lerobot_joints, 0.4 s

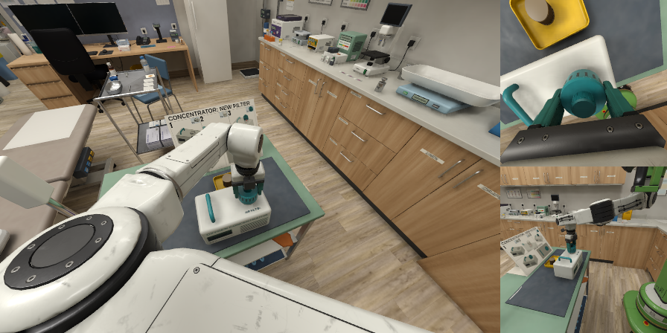R joints -50 84 106 94 -82 -75 154, 796 13 171, 0 0 -100, -33 -94 0, 69. Torso joints 535. Camera 512 158 655, 59 -32 -74, -47 -88 0
{"j1.pos": -50.1, "j2.pos": 83.8, "j3.pos": 105.7, "j4.pos": 93.8, "j5.pos": -82.4, "j6.pos": -74.7, "j7.pos": 153.8, "grip.pos": 73, "t1.pos": 535.2}

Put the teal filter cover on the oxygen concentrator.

{"j1.pos": -50.1, "j2.pos": 83.7, "j3.pos": 105.7, "j4.pos": 93.8, "j5.pos": -82.4, "j6.pos": -74.7, "j7.pos": 153.8, "grip.pos": 85, "t1.pos": 535.1}
